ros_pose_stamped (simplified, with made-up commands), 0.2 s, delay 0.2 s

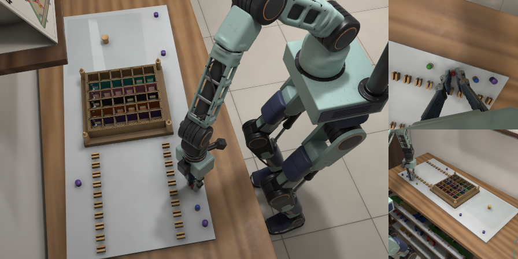R 468 212 37, 1 0 -100, -49 87 -1, 15. Base. Camera 602 793 1231, -12 -54 -83, -97 22 0
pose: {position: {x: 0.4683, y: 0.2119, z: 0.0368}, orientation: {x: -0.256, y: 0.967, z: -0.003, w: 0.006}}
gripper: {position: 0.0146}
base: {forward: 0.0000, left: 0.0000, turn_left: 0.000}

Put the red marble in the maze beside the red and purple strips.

pose: {position: {x: 0.4687, y: 0.2109, z: 0.0647}, orientation: {x: -0.254, y: 0.967, z: -0.003, w: 0.006}}
gripper: {position: 0.0099}
base: {forward: 0.0000, left: 0.0001, turn_left: 0.000}
